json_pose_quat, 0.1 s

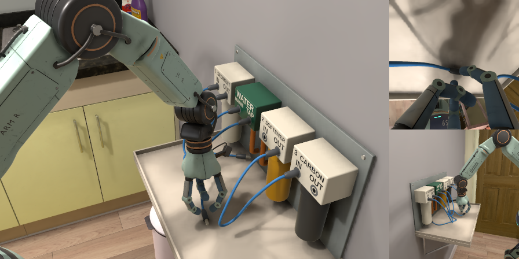R 449 144 873, -1 -28 -96, -4 -96 28, 31, tips 0 29 102, 18 10 146, -18 10 147. Camera 270 -487 1564, 20 79 -58, 97 -26 -2
{"arm": {"position": [0.449, 0.144, 0.873], "rotation": [0.140, 0.990, -0.021, -0.003], "gripper": 0.031, "thumb": [0.000, 0.029, 0.102], "index": [0.018, 0.010, 0.146], "middle": [-0.018, 0.010, 0.147]}}

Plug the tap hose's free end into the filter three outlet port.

{"arm": {"position": [0.450, 0.147, 0.859], "rotation": [0.133, 0.991, -0.023, -0.001], "thumb": [0.000, 0.029, 0.101], "index": [0.019, 0.010, 0.146]}}
